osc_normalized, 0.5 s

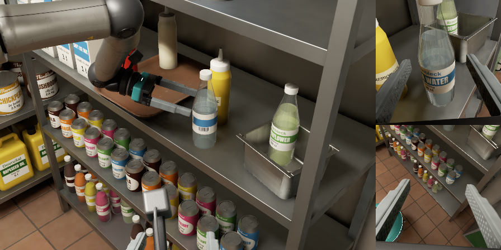R 399 -98 244, 2 82 -58, 100 0 3, 80. L 412 415 130, 95 -18 -24, -18 -98 1, 79. Camera 421 -452 693, -1 81 -59, 100 1 0

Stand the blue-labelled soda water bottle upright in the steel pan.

[0.000, 0.000, 0.000, 0.000, 0.000, 0.000, -1.00, 0.307, -0.056, -0.059, -0.002, -0.005, 0.002, -0.79]
